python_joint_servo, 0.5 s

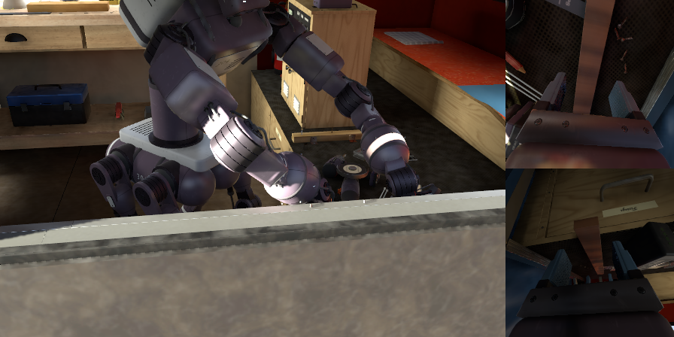R joints 110 49 -105 94 38 -36 58, 709 -51 72, 30 30 -90, -70 71 0, 68. L joints 100 30 -62 50 42 -72 -87, 871 107 74, 20 22 -96, 70 -71 -1, 72. Torso joints 22. Camera 1168 -1098 883, -52 72 -47, 81 59 1
right.servo_j([1.927, 0.850, -1.832, 1.642, 0.661, -0.629, 1.019])
right.gripper.move(0.068)
left.servo_j([1.738, 0.521, -1.088, 0.871, 0.739, -1.259, -1.525])
left.gripper.move(0.072)
torso.move(0.022)

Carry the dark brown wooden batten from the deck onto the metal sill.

right.servo_j([1.899, 0.734, -1.864, 1.439, 0.699, -0.535, 0.977])
left.servo_j([1.761, 0.394, -1.090, 0.510, 0.725, -1.057, -1.652])
